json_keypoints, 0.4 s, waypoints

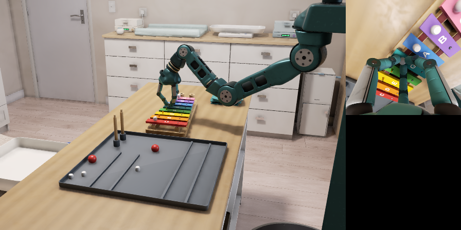R 647 -4 851, 0 -1 -100, -92 -40 0, 11, tips 0 -16 151, 11 6 150, -11 6 150. Base. Camera -135 1293 1366, 48 -80 -35, -86 -51 0
{"arm": {"points": [647.2, -3.3, 971.1, 660.9, 2.3, 851.0, 632.8, -10.1, 851.2], "thumb": [0.0, -16.2, 150.9], "index": [10.6, 6.1, 150.2], "middle": [-10.9, 6.3, 150.4]}, "base": [0.0, 0.0, 0.000]}

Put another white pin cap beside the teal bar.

{"arm": {"points": [647.5, -3.4, 970.3, 661.6, 2.3, 850.2, 632.6, -10.4, 850.4], "thumb": [0.0, -17.3, 151.0], "index": [11.4, 6.8, 150.7], "middle": [-11.9, 6.8, 150.5]}, "base": [0.0, 0.0, 0.001]}
